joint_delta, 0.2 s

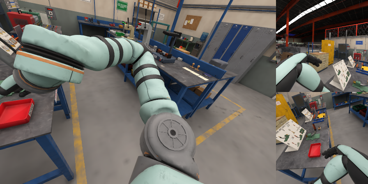R joints 104 78 -54 141 -140 107 -48, 449 -126 1124, 49 66 -57, 59 -73 -34, 81, tips 13 -10 103, 18 89 104, 3 90 105. L joints 32 105 26 132 94 -63 122, 448 225 1256, 54 -65 -54, -84 -40 -36, 81, tips 13 10 103, 18 -89 104, 3 -89 105. Torso joints 185. Base. Head -66 31. Camera 134 -81 1319, 24 -78 -58, -89 -41 18

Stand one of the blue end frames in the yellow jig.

R499500500499500498500500 L500503498499499504500500 B499434550 E500500
